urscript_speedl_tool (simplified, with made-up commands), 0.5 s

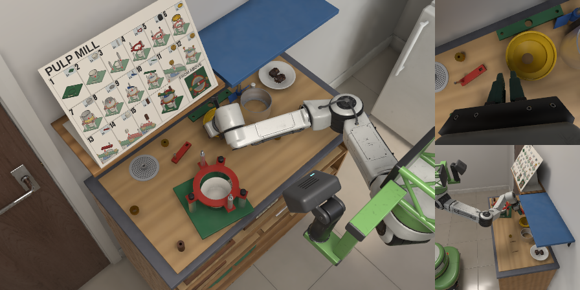R -12 1258 844, -23 89 38, 85 0 53, 15. Base. Camera 1359, 0 85 53, 100 0 0

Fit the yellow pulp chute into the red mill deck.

speedl(in_tool([0.018, 0.007, 0.034, 0.14, 0.22, -0.23]), a=5)
rq_move(215)
set_base([0.000, 0.000, 0.000])
